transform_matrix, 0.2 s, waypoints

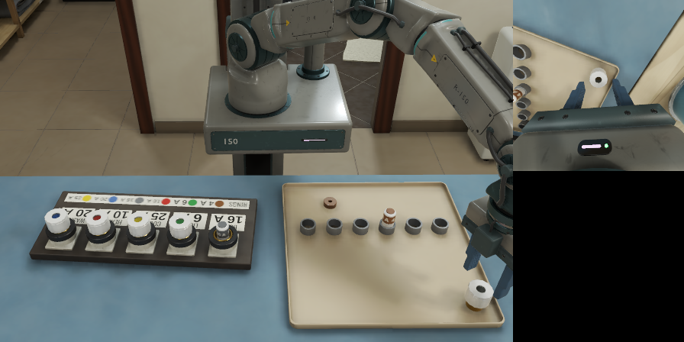R 646 346 78, 1 0 -100, 91 42 1, 51. Base. Camera 1145 -11 710, -77 0 -64, 1 100 -1
matrix: -0.424 0.906 0.014 0.646 0.906 0.424 -0.002 0.346 -0.007 0.012 -1.000 0.078; gripper: 0.051
base: 0.000 0.000 0.000

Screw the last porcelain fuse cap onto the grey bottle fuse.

matrix: -0.424 0.906 0.014 0.646 0.906 0.424 -0.001 0.346 -0.007 0.012 -1.000 0.069
